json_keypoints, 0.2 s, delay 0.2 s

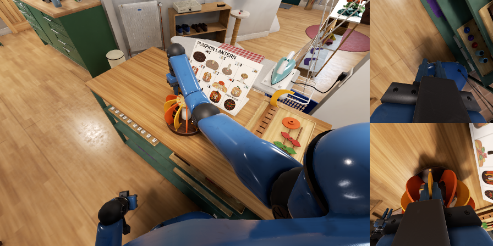R 715 -175 995, -1 0 -100, 22 -98 0, 10. L 322 173 768, 37 -7 -93, -18 -98 0, 22. Base. Camera 101 -22 1561, 57 -18 -80, -30 -95 0
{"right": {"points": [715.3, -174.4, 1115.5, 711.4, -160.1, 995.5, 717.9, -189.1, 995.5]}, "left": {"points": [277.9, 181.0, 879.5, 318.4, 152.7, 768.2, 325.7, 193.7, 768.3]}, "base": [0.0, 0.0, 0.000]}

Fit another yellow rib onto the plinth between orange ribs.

{"right": {"points": [714.3, -174.3, 1108.7, 711.4, -164.6, 988.7, 715.8, -184.1, 988.7]}, "left": {"points": [277.8, 180.9, 879.6, 318.3, 152.6, 768.3, 325.6, 193.6, 768.3]}, "base": [0.2, 0.0, 0.001]}
